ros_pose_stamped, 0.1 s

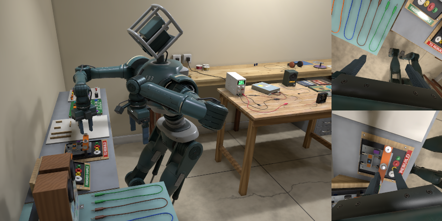R 420 -53 124, 1 -1 -100, -97 -24 0, 36. L 283 289 232, 0 0 -100, 0 -100 0, 110. Base. Camera 647 1144 755, -45 -79 -41, -87 49 0
right_pose: {position: {x: 0.4199, y: -0.0533, z: 0.1236}, orientation: {x: 0.786, y: -0.618, z: 0.004, w: 0.001}}
right_gripper: {position: 0.0365}
left_pose: {position: {x: 0.2834, y: 0.2888, z: 0.2323}, orientation: {x: 1.000, y: 0.000, z: -0.002, w: 0.001}}
left_gripper: {position: 0.1100}
base: {forward: 0.0000, left: 0.0000, turn_left: 0.000}

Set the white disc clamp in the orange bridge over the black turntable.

right_pose: {position: {x: 0.4120, y: -0.0542, z: 0.1395}, orientation: {x: 0.874, y: -0.487, z: 0.002, w: 0.000}}
right_gripper: {position: 0.0720}
left_pose: {position: {x: 0.2837, y: 0.2885, z: 0.2325}, orientation: {x: 1.000, y: 0.000, z: -0.002, w: 0.001}}
base: {forward: -0.0001, left: 0.0001, turn_left: 0.000}
